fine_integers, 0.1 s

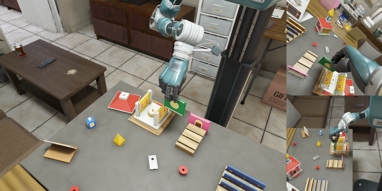R 351 -7 930, -1 3 -100, 97 25 0, 0, tips 15 40 125, 22 55 126, 4 54 125, -10 40 67, -21 39 60. Base. Camera 782 314 1425, -48 -55 -68, -75 67 -1
35070,-694,92960,-19023,-24685,-217,0,1527,4003,12513,2213,5512,12587,419,5388,12496,-974,4015,6656,-2111,3925,5989,0,0,0

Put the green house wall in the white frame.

37619,-5421,93422,-18822,-24759,-205,0,1501,4953,12223,2165,5091,12450,444,4900,12276,-982,4030,6682,-2055,3935,5945,-4,-1,1
